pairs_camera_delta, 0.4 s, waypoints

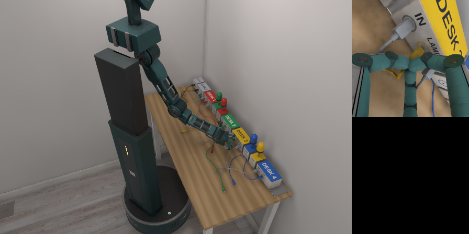R 349 160 1672, 69 36 63, 60 19 -78, 0, tips 0 -10 138, 4 3 135, -9 5 138. Base. Camera 1287, -4 -74 -67

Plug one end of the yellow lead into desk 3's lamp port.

position x=+15 y=-7 z=+1 grip=+21 thumb thumb_x=+0 thumb_y=+23 thumb_z=-22 index index_x=-24 index_y=-14 index_z=-28 middle middle_x=+28 middle_y=-16 middle_z=-32 | base forward=+0 left=+0 turn_left=+0.0
